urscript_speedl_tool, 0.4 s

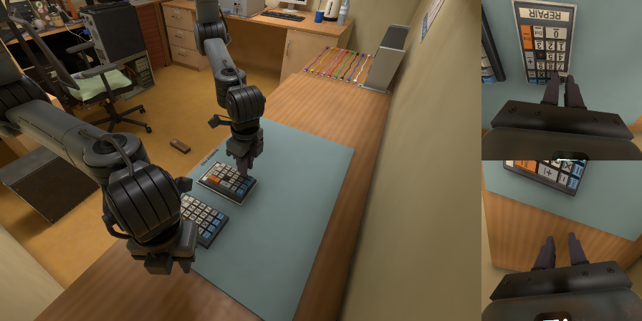R -112 437 159, 0 100 0, 100 0 -3, 28. L 21 464 435, 3 100 5, 62 -6 78, 16. Base. Camera 537, 1 71 70, 100 -2 0

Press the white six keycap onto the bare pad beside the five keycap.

speedl(in_tool([0.000, 0.000, 0.000, 0.00, 0.00, 0.00]), a=5) # right
rq_move(179) # right
speedl(in_tool([0.063, -0.095, 0.022, 0.12, -0.01, -0.25]), a=5) # left
rq_move(228) # left
set_base([0.000, 0.000, 0.000])
